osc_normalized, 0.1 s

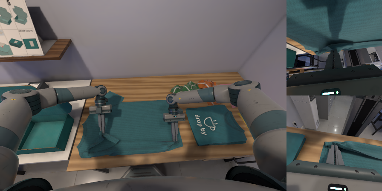R 347 -220 836, -76 -2 -65, -3 100 0, 3. L 407 244 871, -77 -2 -64, 3 -100 0, 3. Base. Head -3 52. Camera 132 -4 1582, 61 -3 -79, -5 -100 0

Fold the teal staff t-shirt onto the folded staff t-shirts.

[0.015, -0.004, -0.001, 0.000, 0.000, 0.000, 0.97, 0.048, 0.001, -0.029, 0.000, 0.000, 0.000, 0.99, 0.000, 0.000, 0.000, 0.000, 0.000]
